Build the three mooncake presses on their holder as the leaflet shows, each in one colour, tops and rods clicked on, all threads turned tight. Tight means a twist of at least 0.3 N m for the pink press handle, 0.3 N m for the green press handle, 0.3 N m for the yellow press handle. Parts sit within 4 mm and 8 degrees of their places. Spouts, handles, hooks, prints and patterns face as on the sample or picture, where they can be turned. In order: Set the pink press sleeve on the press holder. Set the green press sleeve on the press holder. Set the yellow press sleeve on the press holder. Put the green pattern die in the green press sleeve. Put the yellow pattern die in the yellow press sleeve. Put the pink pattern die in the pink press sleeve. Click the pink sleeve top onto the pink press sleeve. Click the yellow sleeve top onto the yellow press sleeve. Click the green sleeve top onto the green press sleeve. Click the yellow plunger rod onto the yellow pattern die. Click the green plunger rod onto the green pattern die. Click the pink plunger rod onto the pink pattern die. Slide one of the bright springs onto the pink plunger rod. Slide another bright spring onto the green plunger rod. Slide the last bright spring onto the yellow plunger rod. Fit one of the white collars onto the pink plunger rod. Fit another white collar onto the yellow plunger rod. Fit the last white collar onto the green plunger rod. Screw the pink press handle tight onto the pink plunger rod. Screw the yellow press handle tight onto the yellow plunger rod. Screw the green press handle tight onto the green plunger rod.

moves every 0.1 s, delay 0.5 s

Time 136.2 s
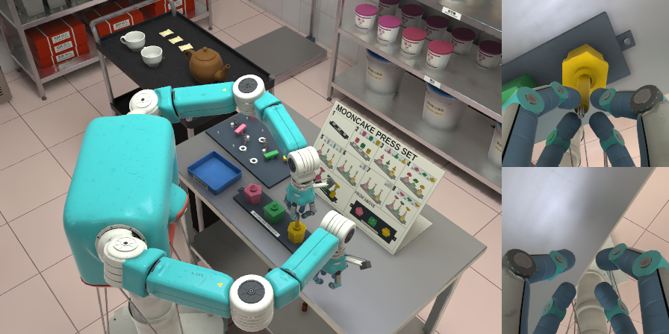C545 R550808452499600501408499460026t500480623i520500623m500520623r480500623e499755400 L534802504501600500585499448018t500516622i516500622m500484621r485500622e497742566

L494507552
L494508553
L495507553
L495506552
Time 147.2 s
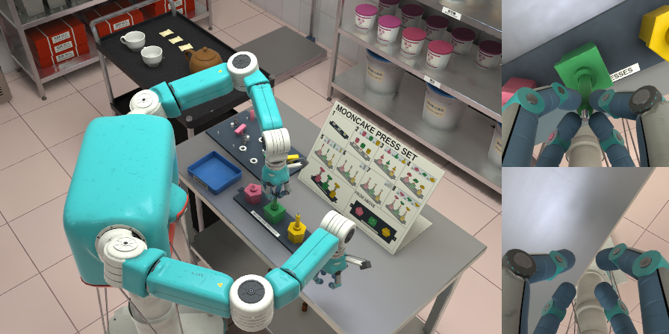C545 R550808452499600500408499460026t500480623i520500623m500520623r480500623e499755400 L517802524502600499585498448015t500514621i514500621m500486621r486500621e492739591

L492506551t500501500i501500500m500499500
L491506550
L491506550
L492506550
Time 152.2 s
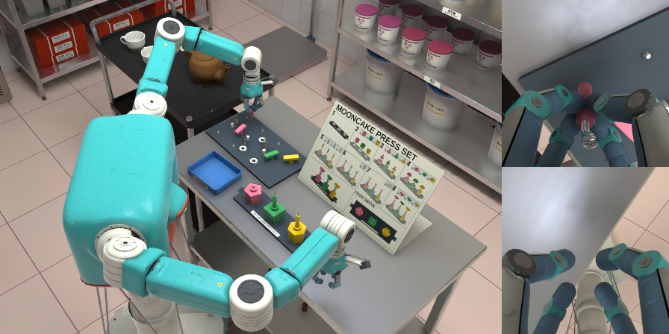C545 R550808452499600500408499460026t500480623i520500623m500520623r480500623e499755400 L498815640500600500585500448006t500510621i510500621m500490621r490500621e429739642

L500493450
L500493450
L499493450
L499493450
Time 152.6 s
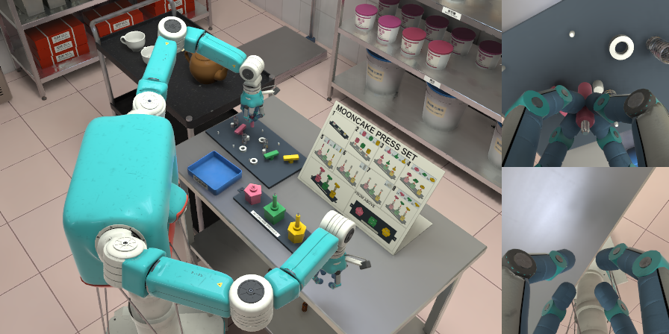C545 R550808452499600500408499460026t500480623i520500623m500520623r480500623e499755400 L499811619500600500585500448006t500510621i510500621m500490621r490500621e431737641

L500493450500500500500
L500493450e537497481
L500492450
L500492450
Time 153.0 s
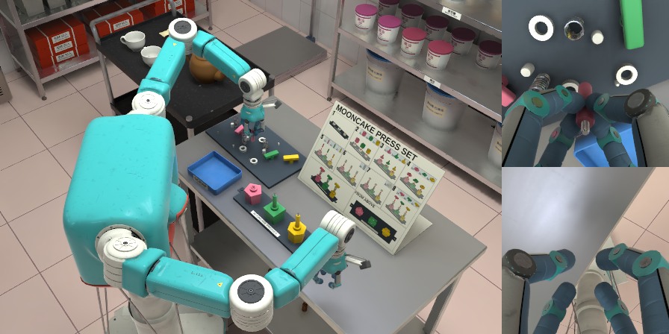C545 R550808452499600500408499460026t500480623i520500623m500520623r480500623e499755400 L499808597500600500585500448006t500510621i510500621m500490621r490500621e441737639

L499493450
L500493451
L500493455
L499495464
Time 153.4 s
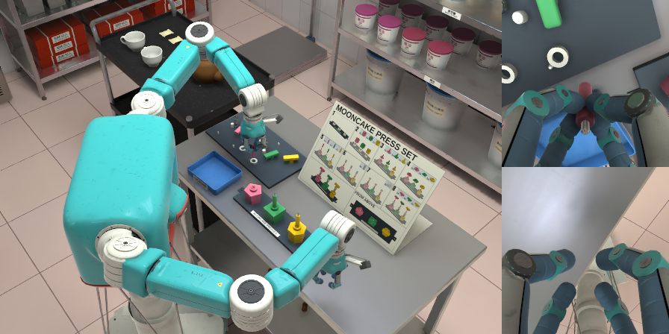C545 R550808452499600500408499460026t500480623i520500623m500520623r480500623e499755400 L500806574500600500585500448006t500510621i510500621m500490621r490500621e456737633

L499496475e515495480
L499497488
hold
L499499500
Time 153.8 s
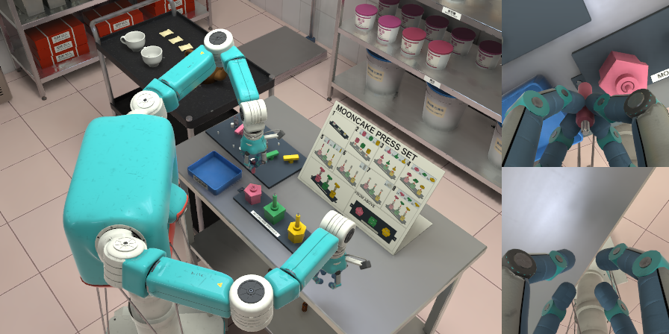C545 R550808452499600500408499460026t500480623i520500623m500520623r480500623e499755400 L500803555500600500585500448006t500510621i510500621m500490621r490500621e473737621

hold
L499500500
L500505499
L500511499
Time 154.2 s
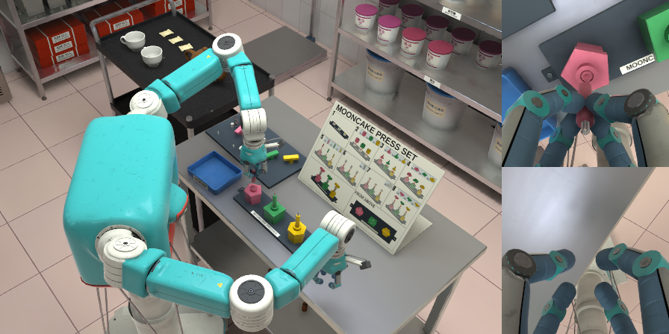C545 R550808452499600500408500460026t500480623i520500623m500520623r480500623e499755400 L500802543500600500585500448006t500510621i510500621m500490621r490500621e480735612

L500512499
L500509500
L499504500
hold
hold
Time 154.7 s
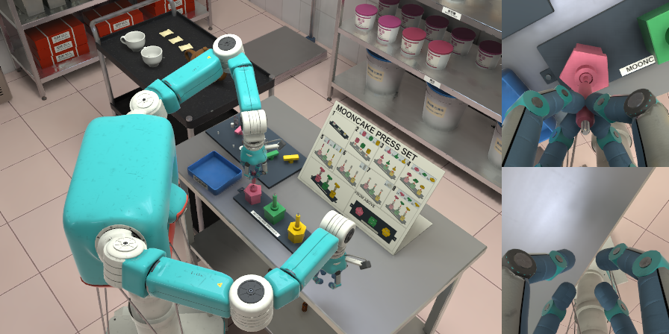C545 R550808452499600500408499460026t500480623i520500623m500520623r480500623e499755400 L501804543500600500585499448006t500510621i510500621m500490621r490500621e481736612

hold
L499503500
L499508500
L499509500
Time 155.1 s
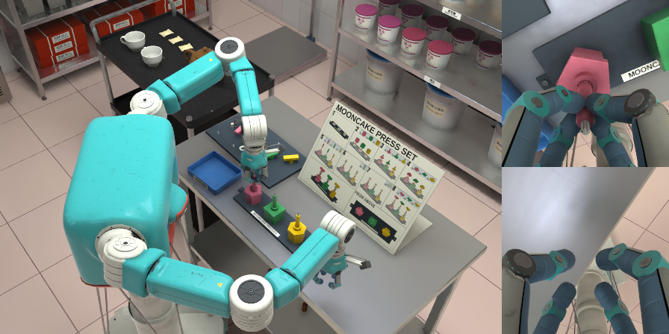C545 R550808452499600500408499460026t500480623i520500623m500520623r480500623e499755400 L501808543500600500585500448006t500510621i510500621m500490621r490500621e482739611

L499512501
L499511501i466500469m500534469r534500469
L499510501t500476481i465500468m500534468r534500468
L500505501t500475480i465500467m500535467r535500467
L499498501
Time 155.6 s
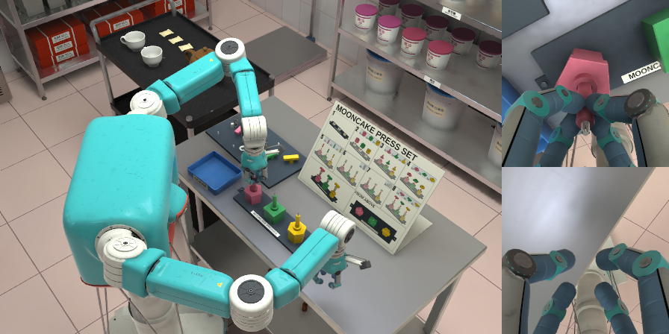C545 R550808452499600500408500460026t500480623i520500623m500520623r480500623e499755400 L501809543501600500585499448006t500509620i510500620m500490620r490500621e482739611

L499492500
L499487500
L499485500
L499487500
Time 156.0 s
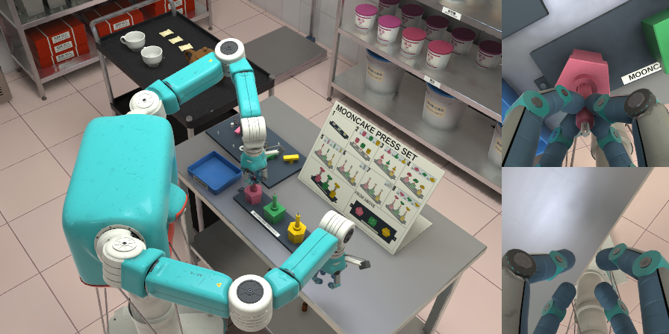C545 R550808452499600501408500460026t500480623i520500623m500520623r480500623e499755400 L501809543501600499585499448005t500509620i510500620m500490620r491500620e482740611

hold
L499497500
hold
hold
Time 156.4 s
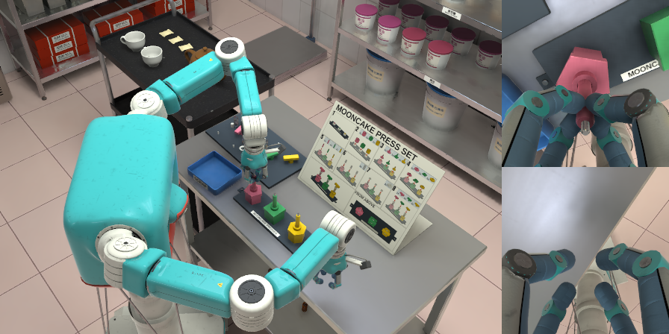C545 R550808452499600500408499460026t500480623i520500623m500520623r480500623e499755400 L501807543500600500585499448006t500509620i510500620m500490620r491500620e481738611

L499502500
L499506500
L499509500
L499510500
L499508500
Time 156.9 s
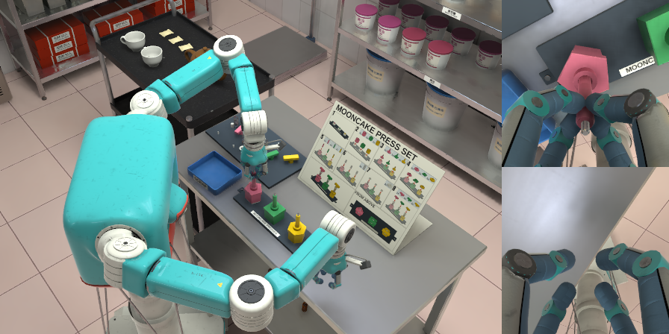C545 R550808452499600500408499460026t500480623i520500623m500520623r480500623e499755400 L501804543500600500585499448006t500509620i510500620m500490620r491500620e481737612

L499504500
L499501500
L499500500
hold
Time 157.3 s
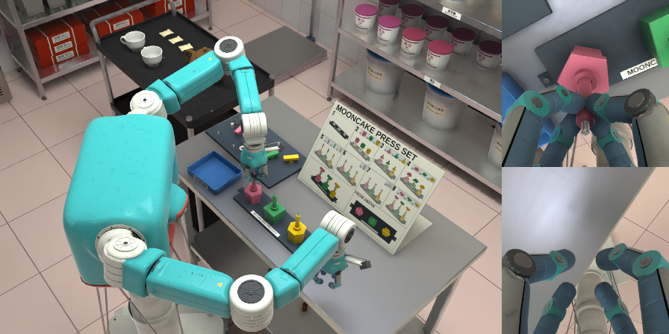C545 R550808452499600500408499460026t500480623i520500623m500520623r480500623e499755400 L501806543500600500585499448006t500509620i510500620m500490620r491500620e481738612

hold
Lt500486491i479500486m500520486r521500486
L499499500t500501500i499500500m500501500r501500500
L499498500t500502500i501500500m500499500r499500500
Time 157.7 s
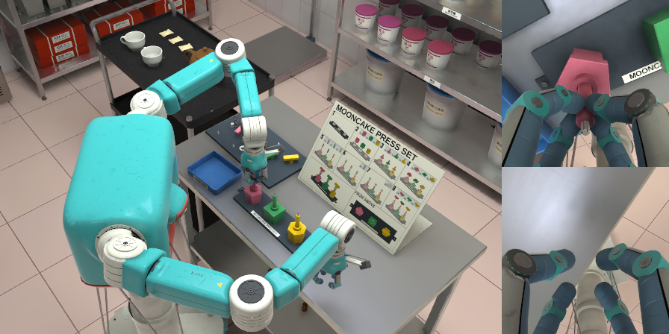C545 R550808452499600500408499460026t500480623i520500623m500520623r480500623e499755400 L501809543500600500585499448006t500509620i510500620m500490620r491500620e482740611

L500497500t500502500i502500500m500498500r498500500
L499488500t500503499i503500499m500497499r497500499
L499478501t500509500i509500500m500491500r491500500
L498469506500498500500t500510501i511500501m500489501r489500501
L496468513500496500500t500508502i509500502m500491502r490500502e485481510
L494483528500495500500t500505502i506500502m500494502
L491501543501494500500
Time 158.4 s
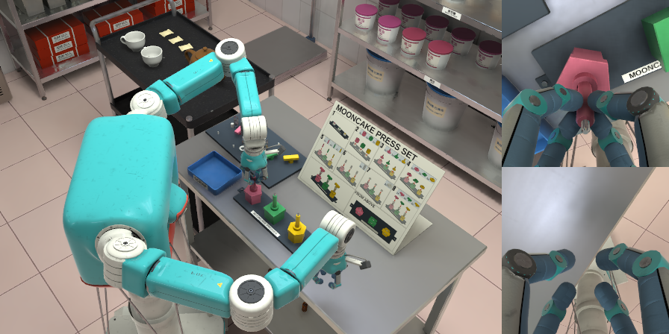C545 R550808452499600500408499460026t500480623i520500623m500520623r480500623e499755400 L501808543500600500585500448011t500512621i512500621m500488621r488500621e482740611

L490509550500494500500
L490510549500494500500
L490510548500494500500
L490510549500494500500
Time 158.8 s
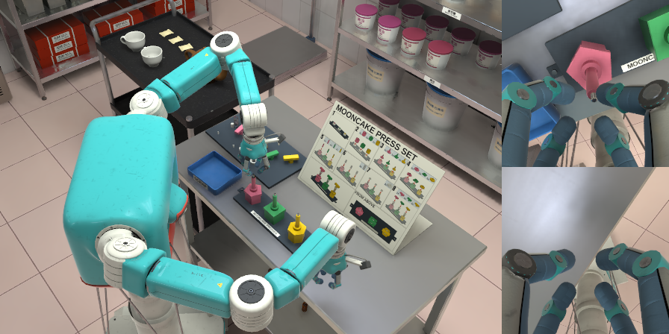C545 R550808452499600500408499460026t500480623i520500623m500520623r480500623e499755400 L500797546500600500587499451029t500521622i521500622m500479622r479500622e478733614

L491509549500494500500
L491509549500494500500
L491509548500494500500
L491509548501494500500
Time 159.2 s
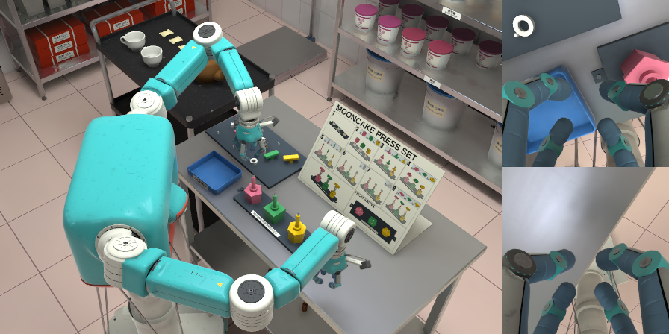C545 R550808452499600500408499460026t500480623i520500623m500520623r480500623e499755400 L496800566500600500591500459034t500524623i524500623m500476623r476500623e462735629

L491509549501494500500
L491510549500494500500
L491510549500494500500
L491509548500494500500
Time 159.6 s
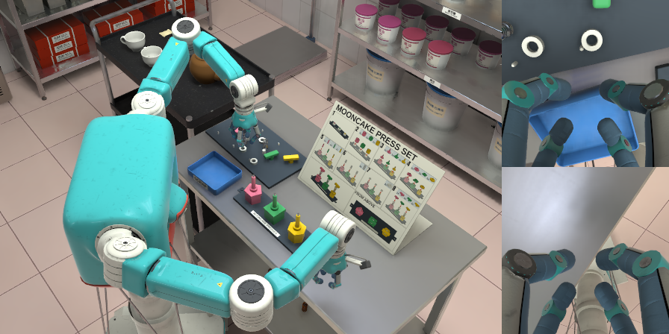C545 R550808452499600501408499460026t500480623i520500623m500520623r480500623e499755400 L492804588500600500595500467034t500524623i524500623m500476623r476500623e442736639

L491509547500495499500
L492508544500495499500
L493506535501496500500
L495504524501497500500
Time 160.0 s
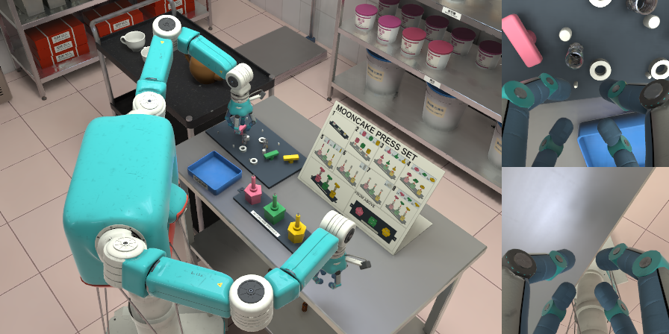C545 R550808452499600501408499460026t500480623i520500623m500520623r480500623e499755400 L488809609500600500597500476034t500524623i524500623m500476623r476500623e426736642

L498501512
L499499504500499500500
hold
hold
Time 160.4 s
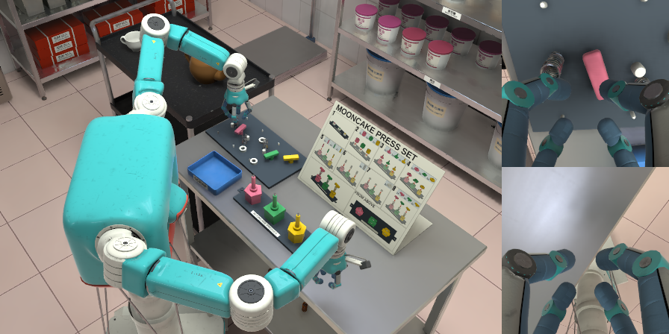C545 R550808452499600500408500460026t500480623i520500623m500520623r480500623e499755400 L484814630500600500599500484034t500524623i524500623m500476623r476500623e416735641

hold
hold
L500509499
L500519499
